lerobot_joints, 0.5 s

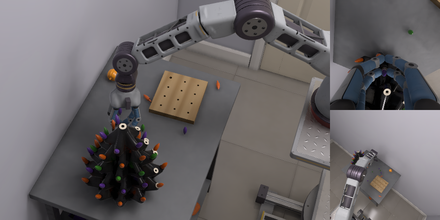R joints -23 51 72 18 55 159, 912 338 126, -5 26 -97, -83 -54 -10, 0, tips 18 -7 146, 18 6 146, -18 10 147, -18 -15 146. Torso joints 385. Camera 486 1271 1545, 18 -58 -79, -93 -35 4
{"j1.pos": -23.3, "j2.pos": 51.0, "j3.pos": 72.2, "j4.pos": 18.3, "j5.pos": 55.1, "j6.pos": 159.2, "grip.pos": 0, "thumb_x.pos": 18.4, "thumb_y.pos": -6.8, "thumb_z.pos": 146.0, "index_x.pos": 18.4, "index_y.pos": 6.5, "index_z.pos": 145.7, "middle_x.pos": -18.4, "middle_y.pos": 10.1, "middle_z.pos": 146.7, "ring_x.pos": -18.4, "ring_y.pos": -14.9, "ring_z.pos": 146.4, "t1.pos": 385.4}

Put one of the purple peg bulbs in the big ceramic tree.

{"j1.pos": -23.5, "j2.pos": 51.3, "j3.pos": 72.1, "j4.pos": 18.3, "j5.pos": 54.9, "j6.pos": 159.2, "grip.pos": 0, "thumb_x.pos": 18.4, "thumb_y.pos": -5.3, "thumb_z.pos": 145.6, "index_x.pos": 18.4, "index_y.pos": 3.9, "index_z.pos": 144.7, "middle_x.pos": -18.4, "middle_y.pos": 3.8, "middle_z.pos": 144.5, "ring_x.pos": -18.4, "ring_y.pos": -9.6, "ring_z.pos": 144.6, "t1.pos": 385.4}
